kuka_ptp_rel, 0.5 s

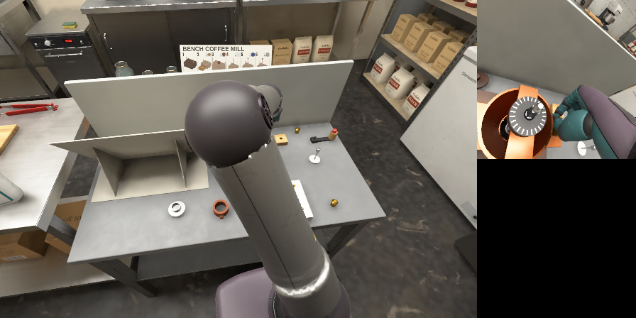R joints -38 34 -52 100 33 24 -3, 606 -38 930, 1 1 -100, 91 -41 0, 0, tips 23 52 119, 16 56 124, 7 44 64, -10 42 57, -22 40 52. Torso joints 602. Base. Head -9 50. Camera 19 142 1483, 63 -10 -77, -15 -99 0

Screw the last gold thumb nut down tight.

GRIP(36.9)
SET_thumb({thumb_x -3.6, thumb_y -58.0, thumb_z 14.1})
SET_index({index_x -7.8, index_y 50.4, index_z 16.0})
SET_middle({middle_x 0.1, middle_y -0.8, middle_z 9.1})
SET_ring({ring_x 0.2, ring_y -0.5, ring_z 7.3})
SET_little({little_x 0.5, little_y -1.0, little_z 7.5})
